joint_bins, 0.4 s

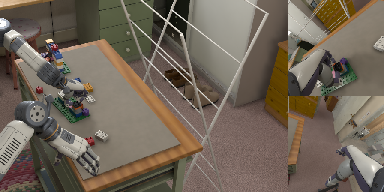R joints 94 30 -69 94 -118 95 -123, 615 -107 295, 0 0 -100, 100 0 0, 96, tips 15 -12 123, 21 106 124, 4 106 125, -13 107 122, -28 104 102. L joints 88 81 -100 119 46 -79 89, 482 440 76, -3 3 -100, -73 -69 0, 19, tips 17 -23 106, 17 -71 108, 7 -44 73, -10 -41 64, -22 -40 58. Torso joints 695. Base. Camera 855 -947 1214, -5 79 -61, 100 9 4

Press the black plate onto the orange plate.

128 128 128 128 128 128 128 255 128 128 128 128 128 128 128 128 128 128 128 128 128 128 128 127 131 129 128 129 133 129 15 129 124 129 129 130 128 127 128 128 128 128 128 129 128 128 128 128 128 128
